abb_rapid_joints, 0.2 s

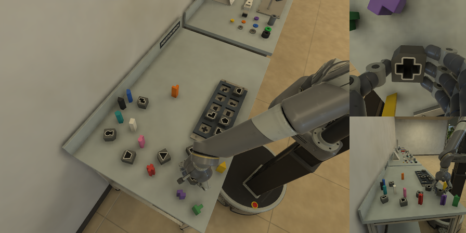R joints -100 50 -27 101 24 43 47, 164 544 68, 0 0 -100, 100 -9 0, 48, tips 0 -36 175, 30 35 178, 0 36 178, -30 34 178. Torso joints 882. Base. Camera 65 776 927, 39 -35 -85, -63 -78 3
MoveAbsJ [-99.6,50.0,-26.5,101.3,23.9,42.9,46.9], vmax, fine, tool0;
g_MoveTo 48.5;
Set_thumb [0.0,-36.1,175.5];
Set_index [30.3,35.3,178.0];
Set_middle [0.0,35.6,178.2];
Set_ring [-30.3,34.4,177.6];
Set_torso [882.1];
Set_base [0.0,0.0,0.0];

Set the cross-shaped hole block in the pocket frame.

MoveAbsJ [-96.9,42.8,-26.7,108.3,20.5,42.0,39.9], vmax, fine, tool0;
g_MoveTo 33.9;
Set_thumb [0.0,-19.0,170.7];
Set_index [30.3,24.5,176.1];
Set_middle [0.0,23.8,176.1];
Set_ring [-30.3,24.9,175.7];
